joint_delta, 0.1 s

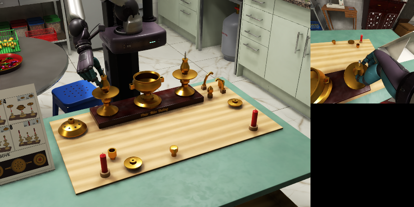R joints 102 46 60 121 -6 6 -12, 422 -239 176, 24 41 -88, 85 -53 -1, 23, tips 15 19 124, 15 69 126, 6 45 63, -10 43 55, -22 42 51. Torso joints 727. Base. Camera 1680 -517 809, -80 32 -50, 39 92 -3

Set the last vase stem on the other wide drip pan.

R566455570475517587505510t500492500i500512500m500499505r500498504l500498504 B500500500
